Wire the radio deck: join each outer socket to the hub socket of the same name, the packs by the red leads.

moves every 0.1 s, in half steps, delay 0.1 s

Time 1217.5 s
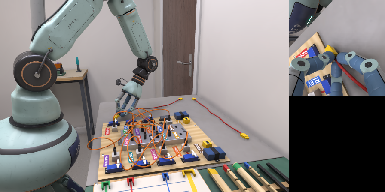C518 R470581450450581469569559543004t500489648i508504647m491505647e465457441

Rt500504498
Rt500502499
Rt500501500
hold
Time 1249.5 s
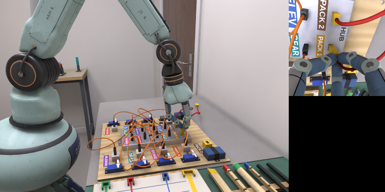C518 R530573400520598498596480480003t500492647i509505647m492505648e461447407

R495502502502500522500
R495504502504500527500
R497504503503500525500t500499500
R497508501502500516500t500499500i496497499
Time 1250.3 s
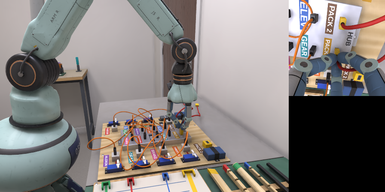C518 R528574401501600500598499481002t500492647i509504648m491504647e467451407

R496504500499480502500i487495493m507497496
R496502499499478502500i486495492m509498496
R499502497499486502500
R501502498500510500500
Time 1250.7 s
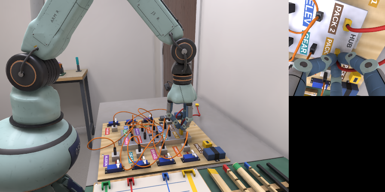C518 R528574401500600500600500494003t500491647i508505648m491504647e466451407

R500502500500534500500
R500502500500546500500
R499502502500534500500i498499499m501499500
R500504500500500500500i497499498m502498499
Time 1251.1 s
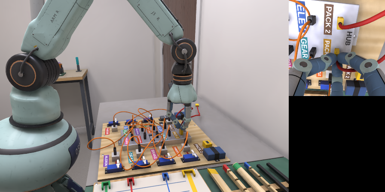C518 R528574401501600500596499471002t500491647i508504648m493505647e467451407

R500506500500474500500i496499497m502497499
R501510498500478500500i496498496m502496498
R499516497i494497496m503495498
R498524499i493496495m504495497
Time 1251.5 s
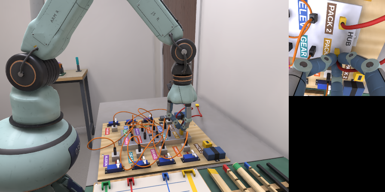C518 R529574401501600500598499480003t500491647i509505647m492505647e467451407

R497528501i491494495m505494497
R497530503t500502500i490493495m505495498
Rt500503500i490492496m506496500
R497526503
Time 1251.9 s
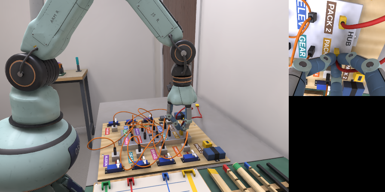C518 R529575401502600499598498480002t500490647i508505646m493503645e467451407

R497520503
R497514503
R497510503
R495510502t500504498i499500499m500502500
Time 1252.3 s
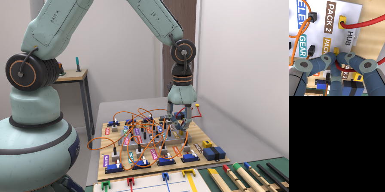C518 R529575401502600499598498480002t500490648i508504648m493502647e467451407

Rt500506495i498500497m499504499
R497510501t500507493m499505498
Rt500508493i497498496
Ri496495497m500503501
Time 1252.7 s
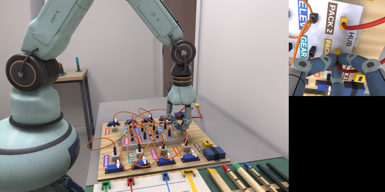C518 R528575401501600500598499481003t500491645i508506646m492505645e467451407

R499502502t500509497i495493498m501502503
R499494502
R499488502t500500502i499497501m501499502
R499482502i498495500m501498501
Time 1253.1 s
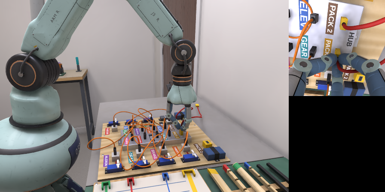C518 R528575401501600500598499481002t500492646i508507647m493506647e467451407

R501476503i497493498m501497500
R500478500i497496498m501498499
R500482500i498499498
R500488500i498501498
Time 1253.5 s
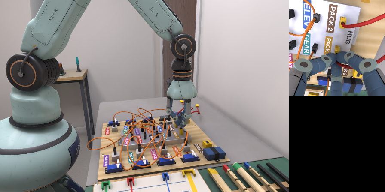C518 R528570401501600500598499481003t500491647i509502648m491504648e465449407

Ri498501499m502500499
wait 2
R500500500t500495500i509507500m497502499
hold
Ri509507499
